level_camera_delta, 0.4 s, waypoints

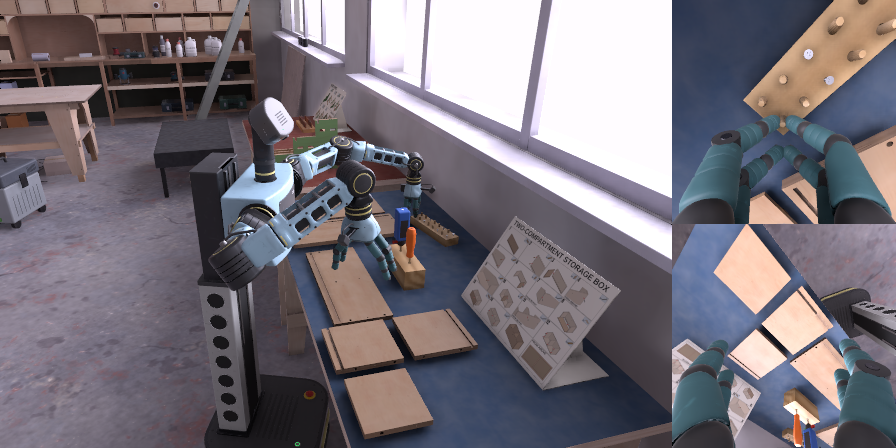R 61 581 993, 10 99 5, -88 7 47, 112, tips 19 -66 131, 19 66 131, -19 66 131, -19 -66 131. L 310 839 1861, 0 100 -1, -33 0 -94, 4, tips 19 9 131, 19 -11 132, -19 -7 130, -19 6 130. Base. Camera 1735, 0 43 90, 100 1 0

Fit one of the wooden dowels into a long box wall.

R500500500t500500500i500500500m500500500r500500500 L500500500500500500513t500508500i500492500m500492500r500508500 B500500500
